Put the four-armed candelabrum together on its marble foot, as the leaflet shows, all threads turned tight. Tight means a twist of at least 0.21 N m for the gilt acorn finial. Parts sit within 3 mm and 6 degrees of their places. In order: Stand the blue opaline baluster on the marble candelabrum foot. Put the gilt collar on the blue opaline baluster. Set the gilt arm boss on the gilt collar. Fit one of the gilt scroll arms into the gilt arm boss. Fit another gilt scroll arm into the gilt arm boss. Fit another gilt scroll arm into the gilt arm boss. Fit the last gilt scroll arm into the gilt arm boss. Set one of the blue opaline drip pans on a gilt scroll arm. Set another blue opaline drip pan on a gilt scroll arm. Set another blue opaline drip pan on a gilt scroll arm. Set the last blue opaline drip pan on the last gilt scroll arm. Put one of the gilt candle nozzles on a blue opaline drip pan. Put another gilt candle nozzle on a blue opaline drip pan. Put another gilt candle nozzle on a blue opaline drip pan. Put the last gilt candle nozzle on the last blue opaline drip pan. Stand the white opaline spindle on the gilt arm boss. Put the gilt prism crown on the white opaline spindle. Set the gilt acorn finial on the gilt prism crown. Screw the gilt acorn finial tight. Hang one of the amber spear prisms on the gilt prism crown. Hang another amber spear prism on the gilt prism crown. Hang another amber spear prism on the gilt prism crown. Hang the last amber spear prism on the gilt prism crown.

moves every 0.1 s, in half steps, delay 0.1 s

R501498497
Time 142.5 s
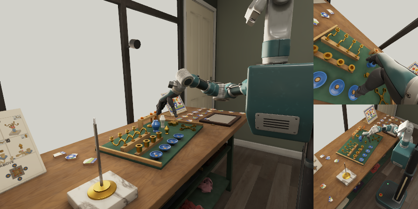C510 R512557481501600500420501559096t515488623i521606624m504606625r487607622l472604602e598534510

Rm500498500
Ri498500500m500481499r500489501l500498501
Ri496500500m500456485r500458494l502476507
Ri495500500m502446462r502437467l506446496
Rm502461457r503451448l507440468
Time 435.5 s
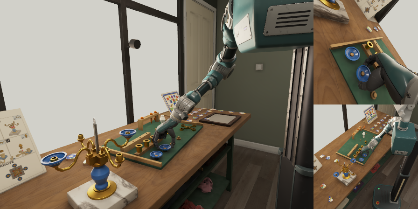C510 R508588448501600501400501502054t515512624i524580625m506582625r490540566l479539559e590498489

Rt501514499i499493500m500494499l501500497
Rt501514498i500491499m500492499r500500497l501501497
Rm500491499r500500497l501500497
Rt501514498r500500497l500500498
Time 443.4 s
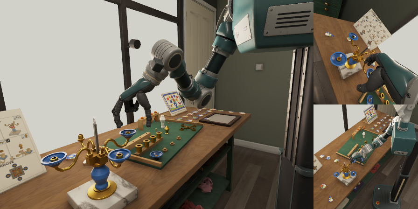C510 R483537383499600503401499514073t515503625i524590626m506591626r490540566l479539560e547525442

R528522596502518499500e560496572
R527526594500518500500e565492572
R526532593500518500500e568488570
R525540591499518498500e569484568
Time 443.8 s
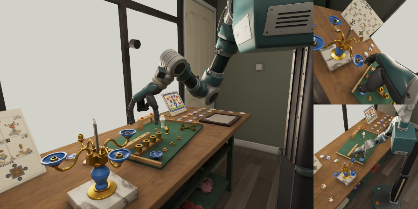C510 R489543404500600503404499527073t515503625i524590626m506591626r490540566l479539560e562524457

R525546586499516498500
R524556580500516500500
R522568572500518500500
R517580559500518500500
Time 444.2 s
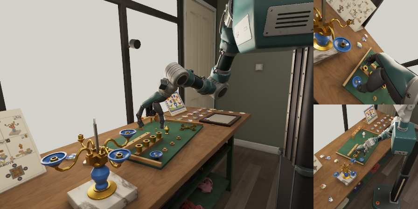C510 R495555422501600501408501539073t515503625i524590626m506591626r490540566l479539560e577519468

R513588545500518500500e542492512
R510594531500516500500e531500499
R508594519500514500500e523508488
R506580508
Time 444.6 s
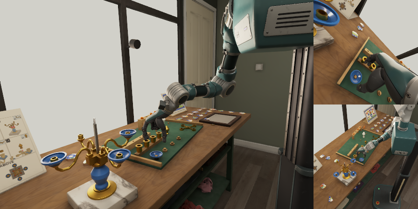C510 R497575430502600501413501550073t515503625i524590626m506591626r490540566l479539560e584520468

R504558503501504502500
R502530499
hold
hold
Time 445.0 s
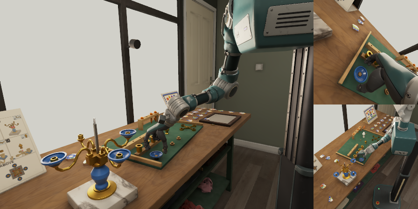C510 R497583431501600501414501551073t515503625i524590626m506591626r490540566l479539560e585521466

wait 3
R499496498
hold
R501498497
hold
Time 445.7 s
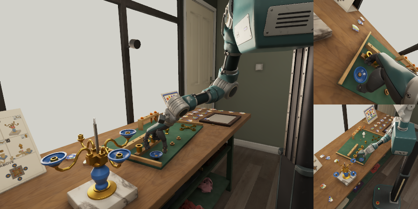C510 R497582431501600501414500551073t515503625i524590626m506591626r490540566l479539560e585521466

hold
R501512497
R501524497
R503526496
R504520498
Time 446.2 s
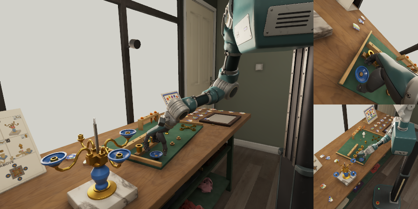C510 R497586431501600501414500551073t515503625i524590626m506591626r490540566l479539560e585522464

R502512499
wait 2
R501498497
Rt500502500i500498500m500497500
Rt500508500i500493500m500492500
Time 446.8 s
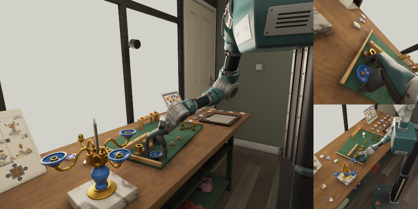C510 R497588431501600501414500551073t515503625i524590626m506591626r490540566l479539560e585522464

Rt500511500i500489500m500488500
Rt500511500i500489500m500489500
Rt500508500i500496500m500494500
Rt500499500m500499500
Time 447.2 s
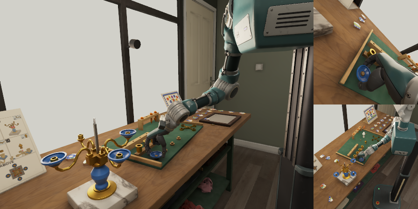C510 R497588431501600501414500551052t515512625i524579626m506579626r490540566l479539560e585522464

Rt501505500i499498500m500497499r500500499l500500499
Rt501511499i499494499m500494498r500500497l501500497
Rt501515498i499493499m500493498
Rr500500497l501501497
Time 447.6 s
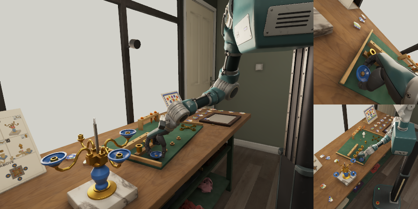C510 R497588431501600501414500551051t515512625i523579625m506578625r490540564l479539558e585522464

Rt500515498i500492499m500492498r500500497l501501497
Rr500500497
Rr500500497l500500498
R501494497
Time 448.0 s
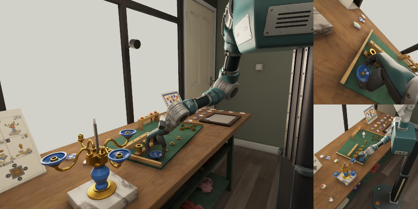C510 R497588431501600501414500551050t515513624i524578625m507578625r490540560l479540554e585522464

R501474497r500501497l500500498
R495448498e491490518
R476426497e474490518
R454414495499498498500r500501499l500501499
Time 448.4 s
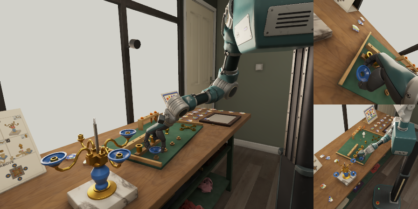C510 R495578430501600501414500551050t515513624i524578625m507578625r490540557l479540552e583521466

R434418490
R418430482499498498500
R410438475t501515498r499501499l500501499
R409442469500498500500
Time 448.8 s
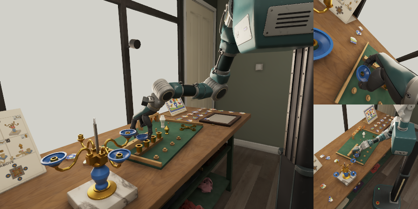C510 R478563428502600500414502550050t515513624i524578625m507578625r490541557l478541551e566522462

R412446462500498500500e406494463
R414448457500498500500
R415450450
R416452443498498501500
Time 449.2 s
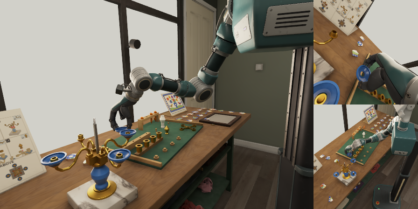C510 R458552419503600500413502549050t515513624i524578625m507578625r490542556l478542551e546520453

R419456436497498499500
R425460431
R430466422500498500500
R435474419
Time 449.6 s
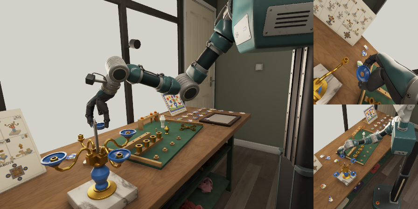C510 R441543405504600499412504548050t515513624i524578625m507578625r490542556l478542551e528515439

R450490431
R469504449e468478460
R486506473
R498502492
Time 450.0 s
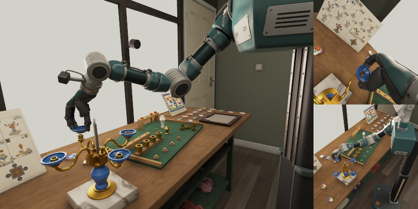C510 R432543394504600499412503548050t515513624i524578625m507578625r490542556l478542551e520510429

hold
hold
hold
hold
R499504498498500501500
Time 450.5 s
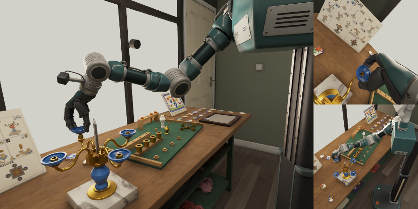C510 R432543394503600499412503548050t515513624i524578625m507578625r490542556l478542551e521510429

R499510498496500502500
R500514500
R502516499
R504518498
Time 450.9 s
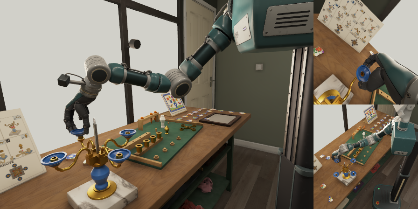C510 R432546395503600498412503548050t515513624i524578625m507578625r490542556l478542551e521511429

R503516496
R503510496
hold
hold
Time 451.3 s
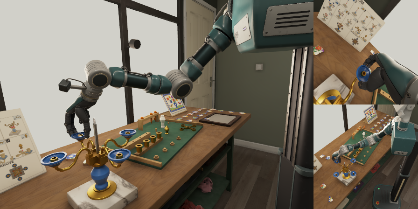C510 R432548394502600497412503548051t515513624i524578625m507578625r490542556l478542551e522512429

hold
Rt501508500i500496500m500496500r500501500
Rt499500500i500499500m500499500r500500499
Rt500499500i500501500m500501500r500499500
Rt500499500i500502500m500502500r500499500
Rt500499500i500503500m500502500
Rt500498500i500503500m500503500r500501500
Rt500493500i500508500m500509500r500499502l500499503
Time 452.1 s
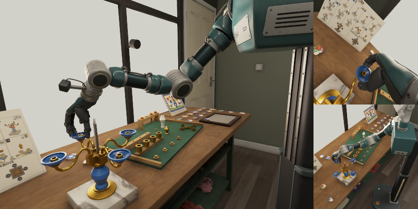C510 R432548394502600497412503548056t515510624i524581625m507581625r490541556l478542551e522512429

Ri500508500r500499506
Rr500499505l501498506
hold
Ri499501500r500501504l500500503
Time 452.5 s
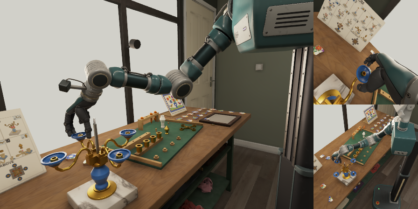C510 R432548394502600497412503548070t515504625i524589625m507589625r490540561l478540556e522512429

Rl500500502
Rr500500502
Rr500500502
Rl501500501
R502490499r500500501
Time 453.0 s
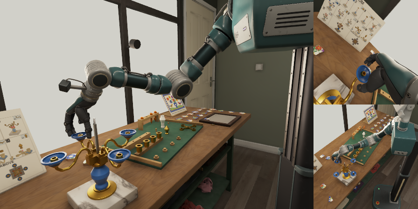C510 R432548394502600497412503548071t515503624i523590626m507589625r490541566l479539559e522512429

R501476497
R501472497
hold
hold
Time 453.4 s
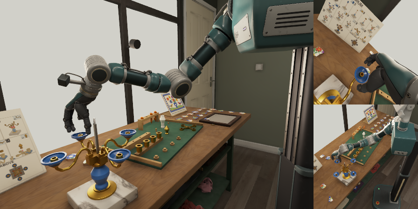C510 R432544394502600498412503547071t515503624i523590626m507589625r490541566l479539559e521511429

hold
hold
hold
R504500498
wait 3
R520492517t500505500i500495500m499494500
R540486538t500511500i500489500m499489500
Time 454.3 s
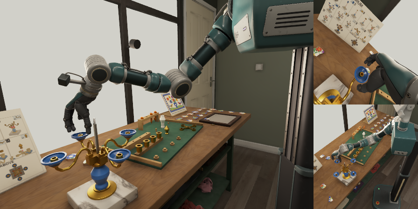C510 R432544394502600498412503547071t515503624i523590626m507589625r490541566l479539559e522512431

R558494560t500511500i500489500m500488500
R568506570502502499500t500510500i500495500m500495500
R571516576t500503500i500495500m500496500e563522573
R570520574503502501500t500503500
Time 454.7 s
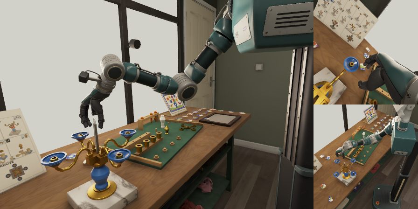C510 R445544408502600498413503548047t515516625i523579626m506577625r490541566l479539559e534517444

R570524574i500498500
R569528572t501513498i500494499m500493498r500500498l500500498
R568534570502502499500t500501500i500499500m500500499r500499500l500499500
R565542568m500502500l500500501
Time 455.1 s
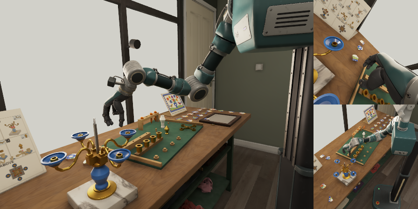C510 R460550424502600499413502549034t515523624i523573625m506572624r490541565l479539558e552520458

R561552565503502501500r500500501e579494556
R557562558e575492549
R547574546501502502500e563496530
R533584532e547500512
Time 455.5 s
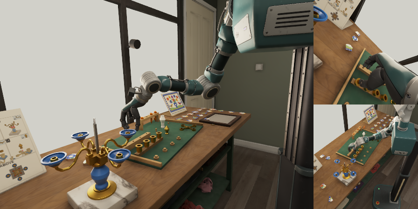C510 R473562437501600500413501550041t515519625i523575626m506575625r490540566l479539560e568519467

R520576517502502499500e529504499
R509558504e511506492
R504530498
R502508499
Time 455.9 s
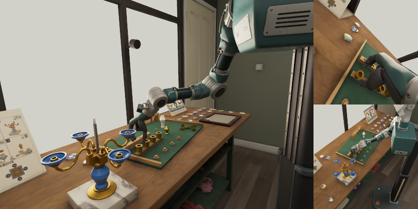C510 R477577441502600500414501551042t515518625i523575626m506575625r490540566l479539560e572520466

hold
R502498499
hold
hold
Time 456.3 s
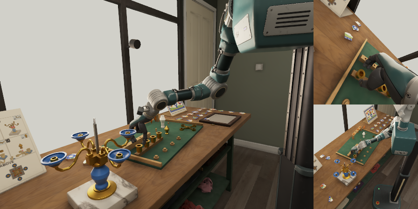C510 R477577441502600500414501551042t515518625i523575626m506575625r490540566l479539560e572520466

hold
R498498496
hold
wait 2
R504514500501500502500
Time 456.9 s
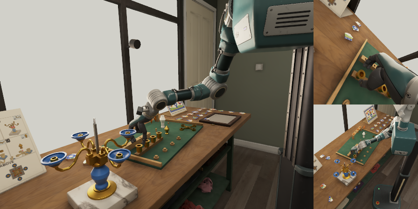C510 R477577441502600500414501551042t515518625i523575626m506575625r490540566l479539560e571520466

R504530500
R504534498
R501530497
R501518497
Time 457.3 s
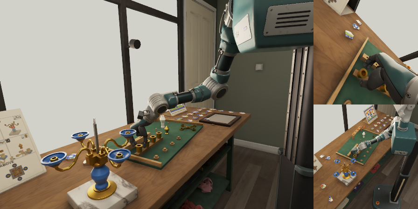C510 R477583441501600501414501551042t515518625i523575626m506575625r490540566l479539560e572522464

hold
hold
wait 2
Rt500507500i500494500m500495500
Rt500513500i500488500m500489500
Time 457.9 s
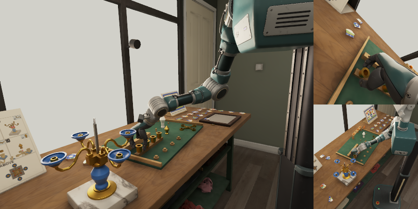C510 R477584441501600501414501551039t515520625i523573626m506574625r490540566l479539560e572522464

Rt500513500i500487500m500489500
Rt500505500i500494500m500490500
Rt501501499m501500500
Rt501508498i499496499m500499499r500500499l500500499
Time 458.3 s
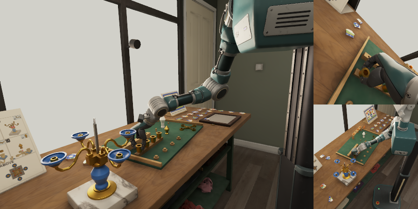C510 R477584441501600501414500551023t515526625i524564626m506565626r490540566l479539560e572522464

Rt501514496i499494498m500497498r500500497l500500497
Rt502517495i499492497m499494497
Rt502513497i499493498m500495498r500500497l501500497
Rr500500497
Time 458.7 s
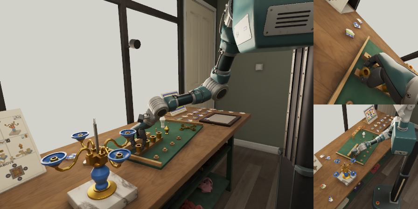C510 R477584441501600501414501551021t515529624i524564626m506565625r490540563l479539557e572522464

Ri499492498r500500497l501501498
Rr500500497l500501498
hold
R501486497t501514496r500501497l500500498
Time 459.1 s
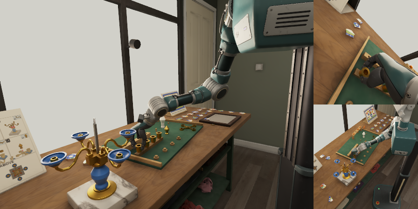C510 R477584441501600501414501551021t515529624i524564626m507565625r490540559l479540554e572522464

R501464497l500501498
R498436496500496500500i498492497m499494498l500501498
R496410493500490500500t502514496r499501499e488476533
R489396488500482500500
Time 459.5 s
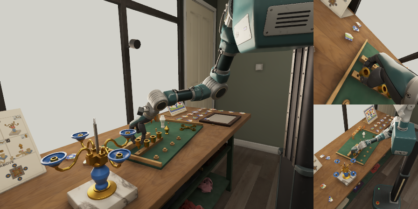C510 R476572441501600501412500548021t514529624i524564625m506565625r490541557l478541552e571519468

R478394480499474498500
R466400466501470497500i499491498r500501499l500501499
R457408453502470499500
R451422437500468500500
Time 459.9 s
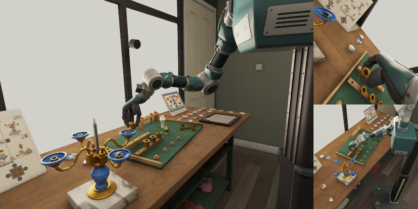C510 R469551434502600501404501529021t515529624i524564626m506565625r490542556l478542551e561514472

R447436429499468498500
R443450421499470498500
R441460413500470500500
R445470407500468500500e420484456
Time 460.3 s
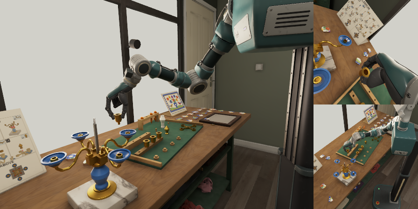C510 R456539418503600502400502506021t515529624i524564626m506565625r490542556l478542551e544512464

R449476403500468500500
R451482402500470500500
R453488398500470500500
R459492395500470500500
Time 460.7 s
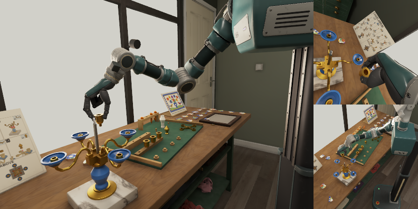C510 R445536398503600503402504483021t515529624i524564626m506565625r490542556l478542551e528509452

R465494394500468500500
R468496392500468500500
R473498392500470500500
R476500390498472501500
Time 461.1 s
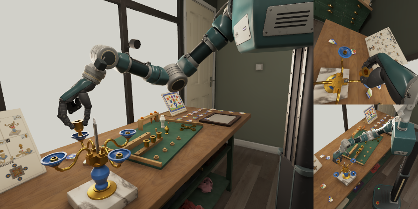C510 R437535375503600504408505460021t515529624i524564626m506565625r490542556l478542551e517504437

R483504389498474501500e462470427
R489508402500480500500e465464442
R495514426500490500500e471466459
R499514455e483478477
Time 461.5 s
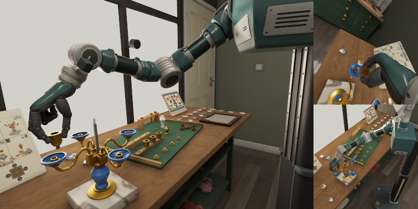C510 R433537355504600504415505447021t515529624i524564626m506565625r490542556l478542551e509498425

hold
R504500498
hold
hold
